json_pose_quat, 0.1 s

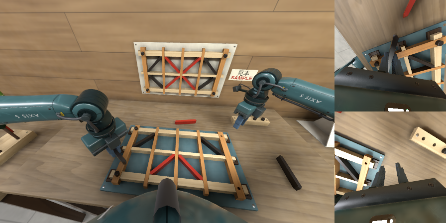R 457 -320 80, 0 1 -100, 52 -85 -1, 30. L 328 185 75, 2 4 -100, 77 -64 -1, 11. Base. Head 0 40. Camera 114 0 441, 77 0 -64, 0 -100 0
{"right": {"position": [0.457, -0.320, 0.080], "rotation": [0.003, -0.963, -0.270, -0.001], "gripper": 0.030}, "left": {"position": [0.328, 0.185, 0.075], "rotation": [0.015, -0.906, -0.422, -0.020], "gripper": 0.011}, "base": [0.000, 0.000, 0.000], "head": [-0.002, 0.698]}

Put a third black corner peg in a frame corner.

{"right": {"position": [0.484, -0.366, 0.081], "rotation": [0.001, -0.968, -0.249, 0.000]}, "left": {"position": [0.320, 0.138, 0.075], "rotation": [0.013, -0.929, -0.368, -0.020], "gripper": 0.000}, "head": [-0.004, 0.697]}
